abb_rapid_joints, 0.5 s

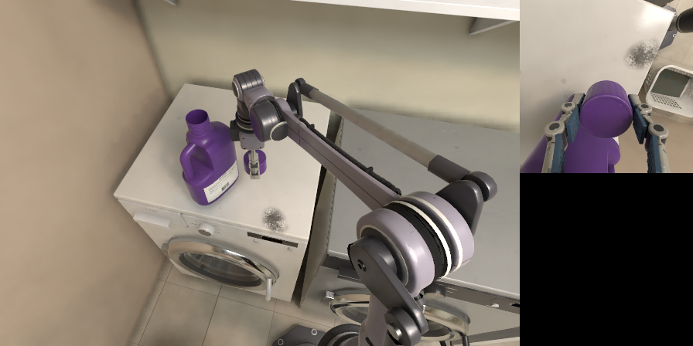R joints 6 20 108 -1 90 -67, 475 -49 158, -1 -1 -100, -87 49 0, 56. Camera 85 149 729, 51 -28 -82, -51 -86 -3
MoveAbsJ [5.6,19.6,108.1,-0.6,90.3,-66.5], vmax, fine, tool0;
g_MoveTo 56.3;

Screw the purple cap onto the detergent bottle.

MoveAbsJ [2.7,19.3,82.8,-0.7,90.0,-111.5], vmax, fine, tool0;
g_MoveTo 46.5;
